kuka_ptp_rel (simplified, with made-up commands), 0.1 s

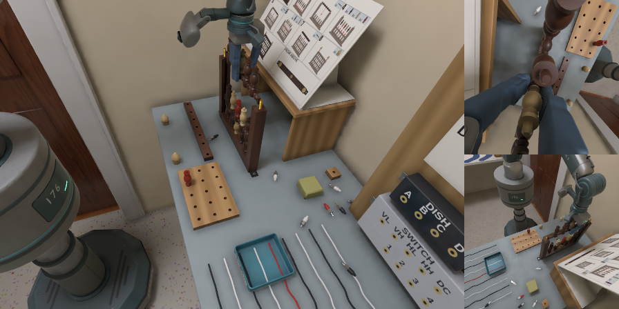R joints -23 47 67 0 66 -83, 660 267 273, -1 -1 -100, -96 -27 1, 23. Torso joints 269. Camera 591 -421 690, 6 67 -74, 100 -6 4

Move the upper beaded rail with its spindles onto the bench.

PTP_REL {A1 0.01, A2 -0.11, A3 -0.38, A4 0.00, A5 0.49, A6 -0.01}
GRIP(0.4)
